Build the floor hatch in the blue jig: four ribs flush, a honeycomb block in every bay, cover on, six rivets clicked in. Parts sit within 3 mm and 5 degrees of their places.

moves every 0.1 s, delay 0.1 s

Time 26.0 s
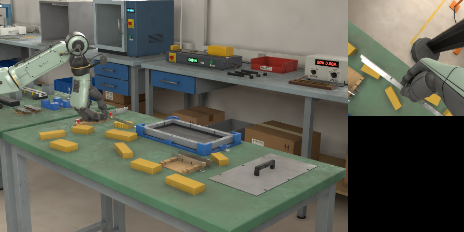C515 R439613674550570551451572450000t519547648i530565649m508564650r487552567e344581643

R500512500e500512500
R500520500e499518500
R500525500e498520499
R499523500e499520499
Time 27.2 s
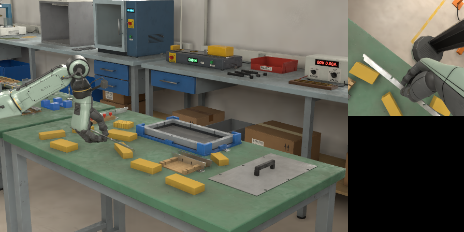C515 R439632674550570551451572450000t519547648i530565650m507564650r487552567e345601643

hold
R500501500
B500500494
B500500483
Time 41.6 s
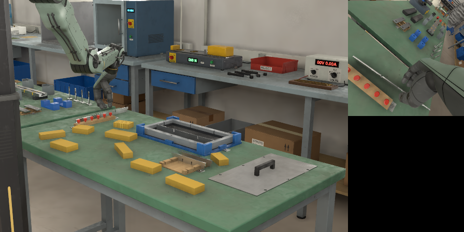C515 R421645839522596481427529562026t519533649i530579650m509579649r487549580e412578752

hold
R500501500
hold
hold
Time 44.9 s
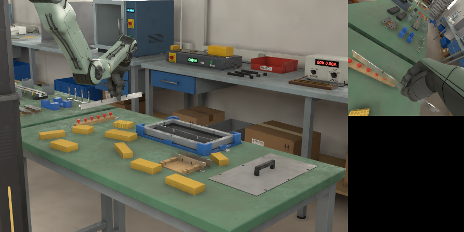C515 R439632825513597482446522581000t519548648i531566650m507566649r487550568e417587739

R549501458503522502500
R549501458503522502500
R549500458504522501500
R549500457504522501500
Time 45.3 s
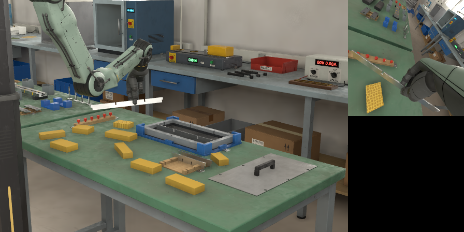C515 R459632806504599485475515596000t519548648i531566650m507566649r487551567e421595723

R548500457504521500500
R548500457504521500500
R548501458504521499500
R548501458504522499500
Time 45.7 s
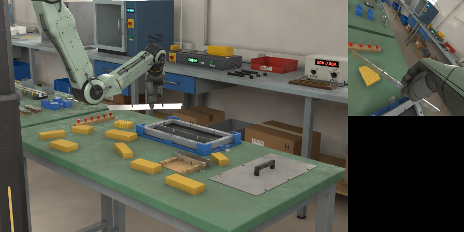C515 R480632788499600492507508599000t519548648i531566650m507566649r487551567e422599709

R548500457504522499500
R548499458504521498500
R547500458503521497500
R547501458503522497500
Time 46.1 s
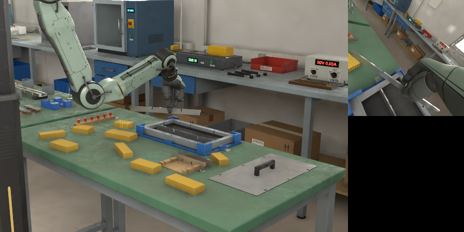C515 R501632769499600500538501592000t519548648i531566650m507566649r487551567e423601700

R547501458504522497500
R544506461503520497500
R539513465502518496500
R525518478501512497500
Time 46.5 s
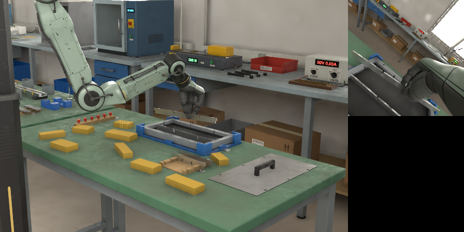C515 R520634751503600505565494576000t519548648i531566650m507566649r487551567e425601695

R510521491
R502517499t501516494i498491496r499501500
R500510501500500499500
R500505501
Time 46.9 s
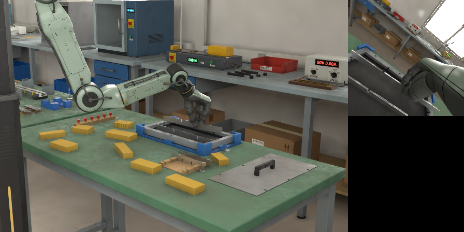C515 R525641747505600505570493571000t519548648i530566649m507566649r486551567e424601693

R500503500
hold
hold
hold
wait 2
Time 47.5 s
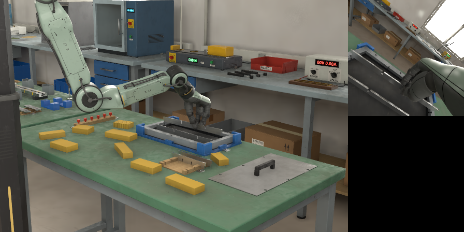C515 R525642748505600506570492571000t519548648i530566649m507566649r486552567e424602693

R500501500
R500503500
R499505500501500501500
R499505499
R500505499
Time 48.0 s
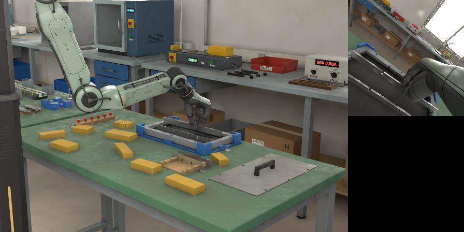C515 R525644748505600506570492571000t519548648i530566649m507566649r486552567e424602693

R500505500
R500505501
R500505501
R500505500
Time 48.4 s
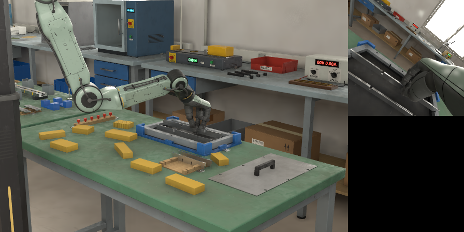C515 R525646748504600506570492571000t519548648i530566649m507566649r486552567e423602693

R500505500
R500506500
R500506500
R500505500
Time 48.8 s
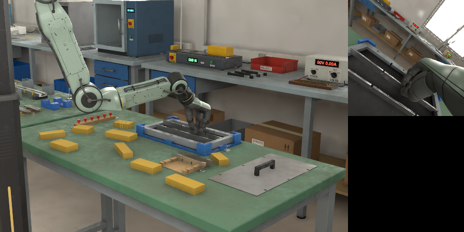C515 R525649748504600506570492571000t519548648i530565649m507566649r486552567e423602693

R500507500
hold
R500500500
hold
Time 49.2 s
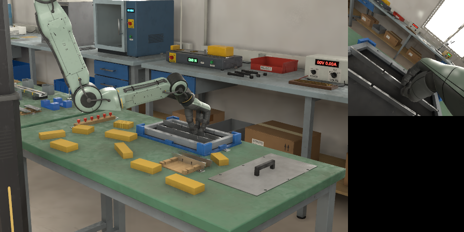C515 R525649748505600507570492571000t519548648i530565649m507565649r486552567e423602693

R501501501500500500500
R500500500m500494497
hold
hold
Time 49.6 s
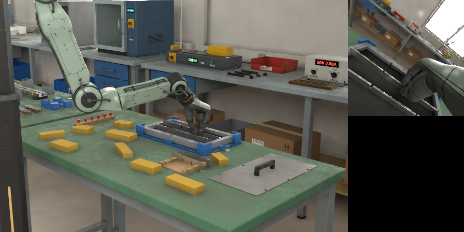C515 R525649748505600507570492571000t519548648i530565649m508566649r486552567e423602693

hold
R501498500
R501497500499500500500
R501497500
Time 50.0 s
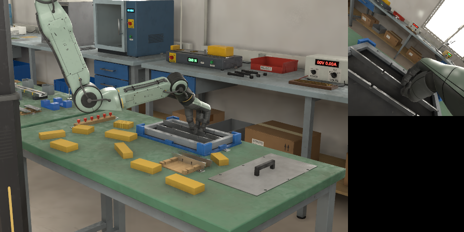C515 R525649748505600506570492571000t519548648i530565649m508566649r486552567e423602693

R500499500499500499500
R500500499
R500501499
R500503500
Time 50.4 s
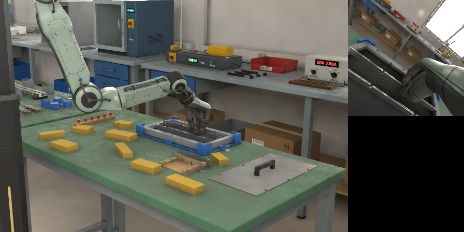C515 R525648747505600505570493571000t519548648i530565649m508566649r486552567e423602693

R500504500
R500503500
R500503500
R500504500
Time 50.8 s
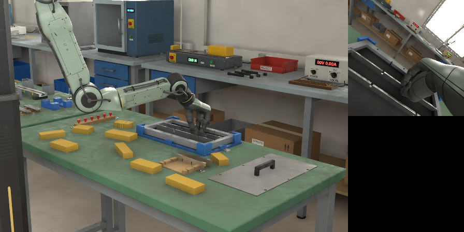C515 R525650747505600505570493571000t519548648i530565649m508566649r486552567e423602693

R500504500
hold
hold
hold
Rt501509497i499495498m500496499
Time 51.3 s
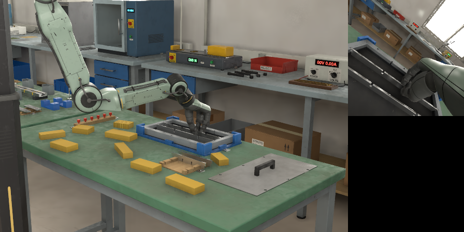C515 R525650747506600505570492571000t519548648i530565649m508566649r486552567e423602693

Rt500501500i500499500m500499500
R500502500t500499500i500501500m500501500
hold
R499499500t500500499i500501500m500501500
R499496500t500499500i500501500m500501500
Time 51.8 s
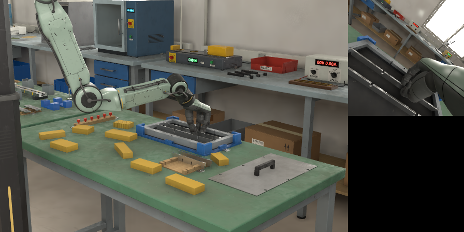C515 R526650747506600505570492571002t519546648i530567649m508567649r486552567e423602693

R500485500t500496500i500505500m500505500
R500474497t500490500i500509500m500508500r500498505
R499467483t500489500i500511500m500510500r500499506
R498468467i500507500r501499506
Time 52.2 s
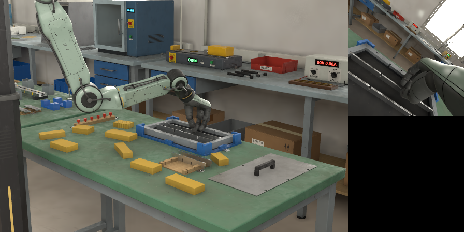C515 R525644747506600505570492571011t519542648i530572649m508572649r486551568e423602693

R498480453r501499506
R497492444501500500500t501499500r500499505
R497499440i500500501r500499505
R497501440
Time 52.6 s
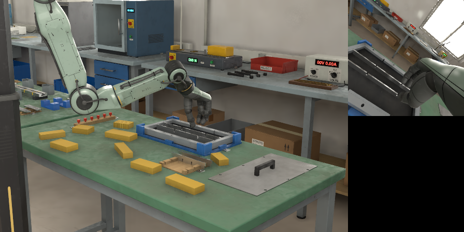C515 R524635728506600506570491570025t519534648i530579649m508578649r487549577e421603687

R497501441
R497501441500501500500
R497501440
R497502441
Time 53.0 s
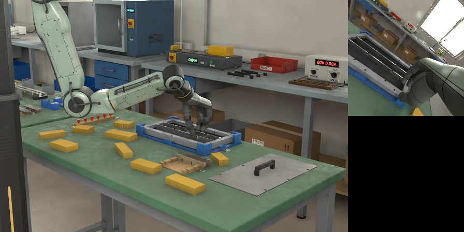C515 R523635702507600507571490570026t520534648i530579650m508579649r487549580e418603681

R497509447
R498516457
R499519475
R500518491
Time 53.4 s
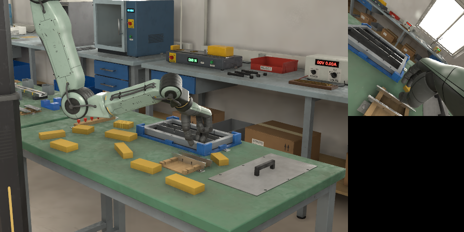C515 R521639680507599508571490570026t520534648i530579650m508579649r487549580e419603675

R500513499
R500507501
R500503500500500499500
hold
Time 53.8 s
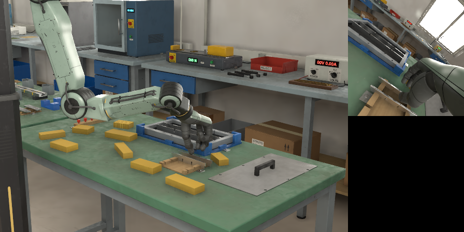C515 R521644677506600507571491570026t520534648i530579650m508579649r487549580e419603675

hold
hold
R500500501
hold
hold
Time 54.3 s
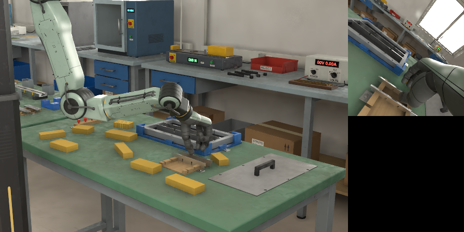C515 R521645677507599507571490570026t520534648i530579650m508579649r487549580e418603675

hold
R500505501t500502501i500495500m500498501
R500510501500499500500t500504501i500494500m500496501
R499513501t500505500i500494499m500496500
R500513500t500506500i500494500m500494500
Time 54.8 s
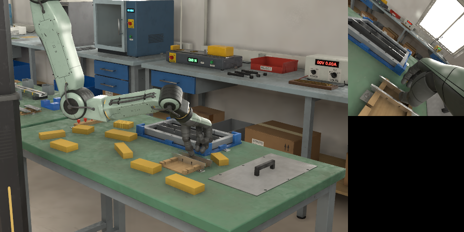C515 R521647678507599507570490570021t520535649i530575650m508577650r487549580e418603675

R500511500t500506500i500495500m500494500
R500508500t500505500i500495500m500495500
Rt500506500i500494500m500494500
Rt500506500i500494500m500494500
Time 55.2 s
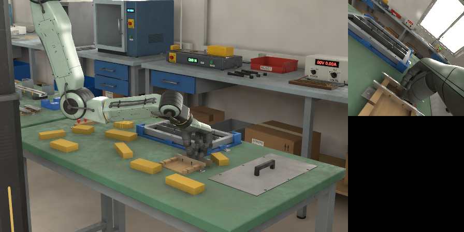C515 R521652678507599507570490571007t520542649i530568650m508570650r487549580e418603675

R500500500t500506500i500495500m500494500
Rt500504499i500497499m500498499
Rt501512495i499494497m500496497r500500497
Rt502518493i498491496m499493496r500500496
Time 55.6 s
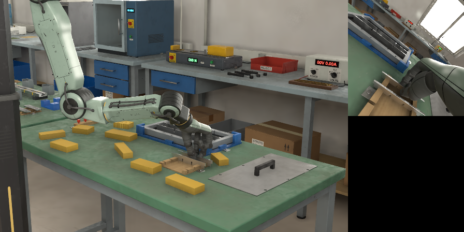C515 R521652678507599507570490570001t520545650i531565651m508565651r487549580e418603675

Rt502520492i497490496m499492496
Ri497489496m499492496r500500497
Rr500500497
Rr500500497
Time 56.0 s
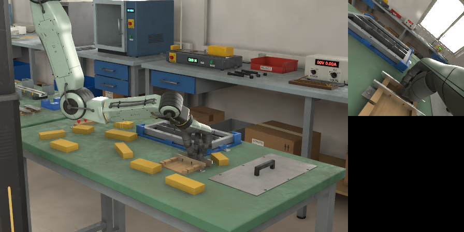C515 R521652678507599507570490570000t520547649i531564650m508565650r487549575e418603675

R500498500r500501497
R500495500r500501497
R500485500
R500474501500499500500r500501497
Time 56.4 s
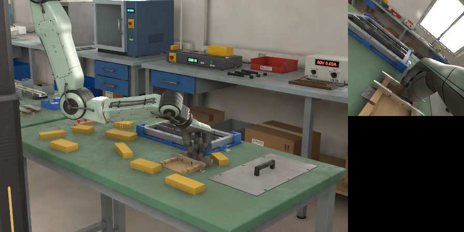C515 R521651678507599507570490570000t520547649i531564650m508565650r487550571e418603675

R499461507500496500500
R497454516500491501500
R495467531500483501500r500501498
R494486545500475501500
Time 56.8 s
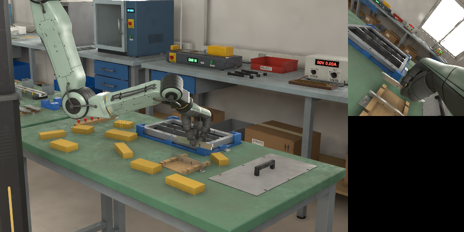C515 R520635681507600507565490575000t520547649i531564650m508565650r487551569e421602675

R493497552500472501500
R493500553500471501500
R492500553500471500500
R492500553500471500500
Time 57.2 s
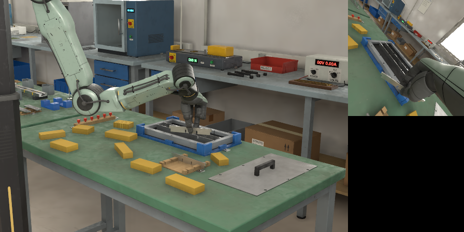C515 R518632702503600508531492595000t520547649i531564650m508565650r487552567e429600678

R492500553500471500500
R492500553501471500500
R492500553501471501500
R492500553500471501500
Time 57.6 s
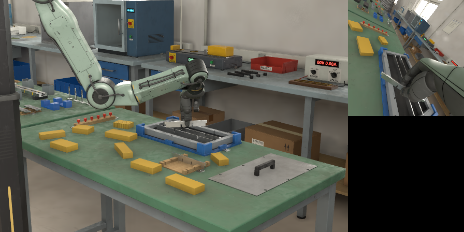C515 R514632725500600508488492599000t520547649i531564650m508565650r487552567e439596686

R492499553500471500500
R492500552500472500500
R491506548500474500500
R490512540501477500500
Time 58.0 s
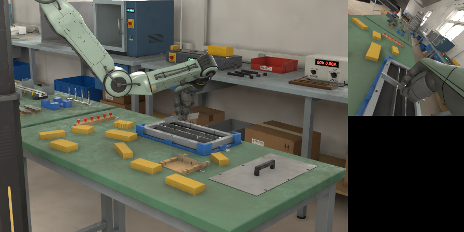C515 R511632748496600506447493585000t520547649i531564650m508565650r487552567e451587699

R491517522501486500500
R493518505
R496514498
R499509498
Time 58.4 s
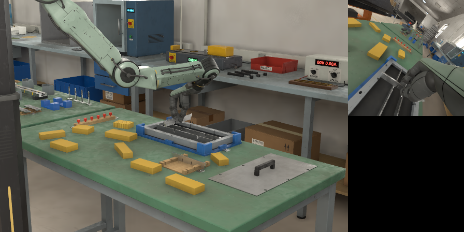C515 R507639759494600505429493570000t520547649i531564650m508565650r487552567e455582707

R501505500
hold
hold
hold
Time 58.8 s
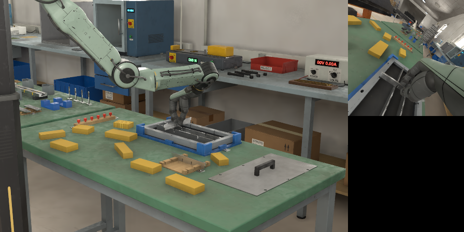C515 R507642759494600505430492571000t520547649i531564650m508565650r487552567e455582707

R499500499
hold
hold
hold
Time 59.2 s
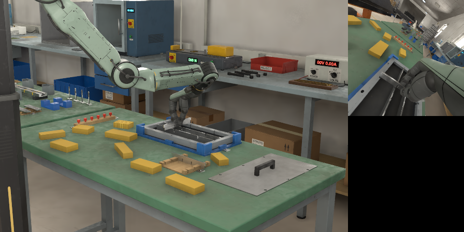C515 R506642758494600505430492571000t520547649i531564650m508565650r487552567e455583707

R500501500
R500503500499500501500
R501505500498500501500i497488495
R501505500498500501500
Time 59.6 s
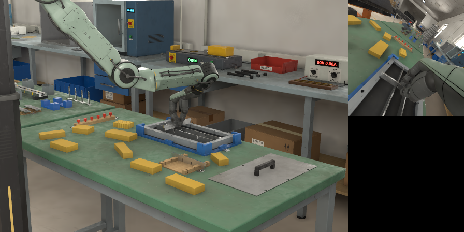C515 R506643758494600505430492571000t520547649i531564650m508565650r487552567e455582707

R500505500
R500505500
R500505500
R500505500
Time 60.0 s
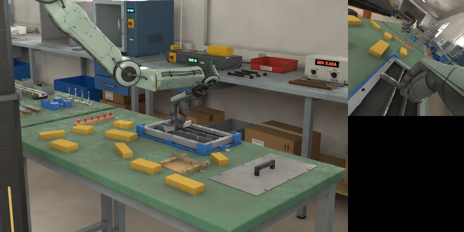C515 R507645758493600503430493571000t519546649i531563650m508565650r487552567e456581708

R499506500
R499507500
R499506499
R500506499
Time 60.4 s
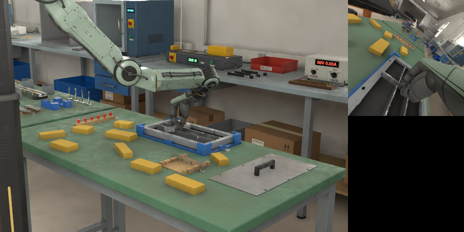C515 R507647758493600503430493571000t519546649i531563650m508565649r487552567e457581708

R500506499
R500506499
R500500500
hold
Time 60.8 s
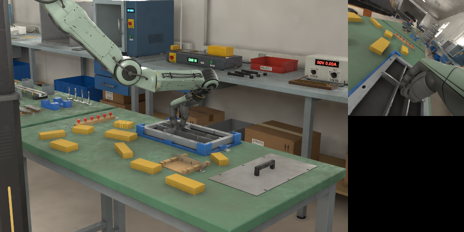C515 R507649758493600503430493571000t519547648i531564650m508564649r487552567e457580708

hold
hold
hold
hold
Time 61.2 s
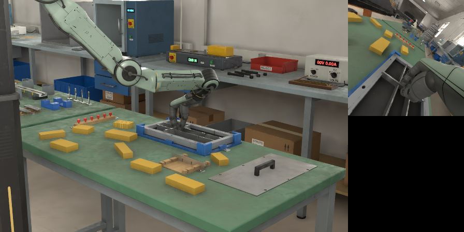C515 R507649758493600503430493571000t519546648i531564650m508564649r487552567e457581708

hold
R500498499
R499496499t504520493m500493497
R499495499501500500500
R499496500501501500500
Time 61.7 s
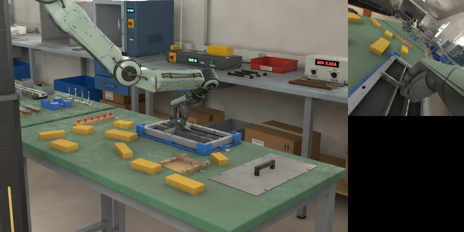C515 R507648758493600503430493571000t519547648i531564650m508564649r487552567e457581708

hold
R499500500
R499502500
R499504500
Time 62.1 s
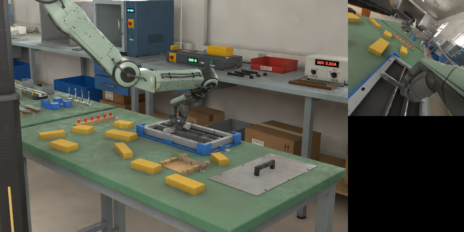C515 R506647758493600504431492572000t520547649i531564650m509565650r487552567e456582707

R500504500
R500504499
R500505499
R499505499
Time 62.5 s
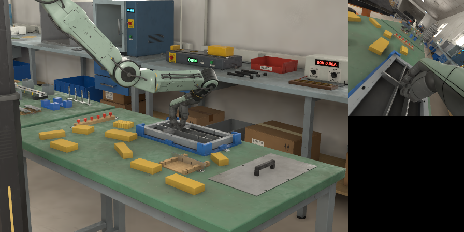C515 R506649758493600504431492572000t520547649i531564650m509565650r487552567e456581707

R499505499
R499503500
hold
hold
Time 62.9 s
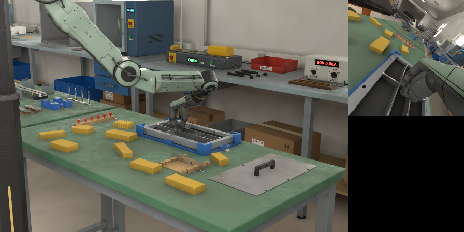C515 R507650758493600504431492572000t520547649i531564650m509565650r487552567e456581707

hold
hold
Rt502510497i499494498m499496499
R499500499t499500500i500499500m500499500
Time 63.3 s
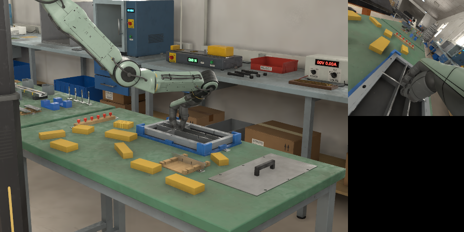C515 R506650758493600504431492572000t520547649i531564650m509565650r487552567e456581707

R500499499t500499500i500501500m500501500
R500499500500500500500
R500497500t501500499i500501499m500501499
R500494500t501499500i500501500m500501500
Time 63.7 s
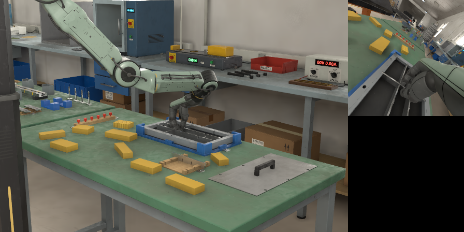C515 R506650758493600504431492572002t519544649i531565650m509566650r487552567e456582707

R500484500t501496500i500506500m500505500r500500501
R500474497500501500500t500492500i500511500m500508500r500498506
R501470487500507500500t500490500i500513499m500510500r500497508
R502472476500513500500i500508500m500508500r500497508
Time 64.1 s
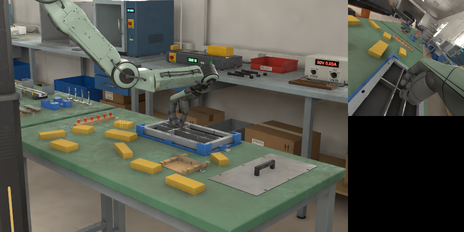C515 R506641757494600504432493573015t520539649i531573650m509572650r487550571e455583706

R503480463501518500500r500499506
R504491453501523500500t500499500r500500504
R504499448501527501500r500500503
R505501447500528501500
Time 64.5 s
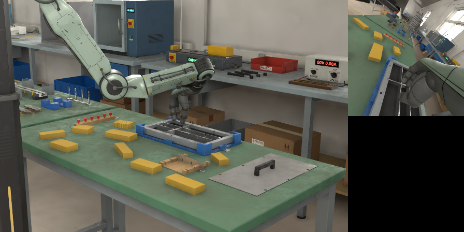C515 R508634740496600507457492590026t520533649i531579650m509579650r487548578e447591696

R505501447500527500500r500500501
R504501447500527500500
R504501447500527500500
R505500447500527500500
